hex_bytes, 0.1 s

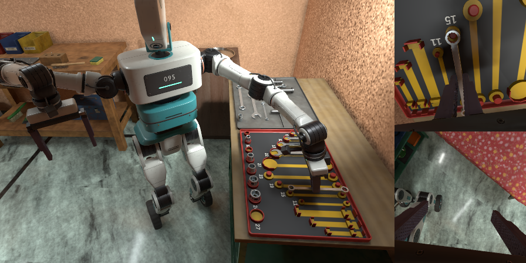R -444 529 596, 0 100 0, -90 0 -43, 128. L 387 730 562, 26 97 -2, 8 0 100, 11. Base. Camera 787, -3 63 78, 100 5 0

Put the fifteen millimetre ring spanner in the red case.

80080080080080080000080E7FB831800800800FFF800800800
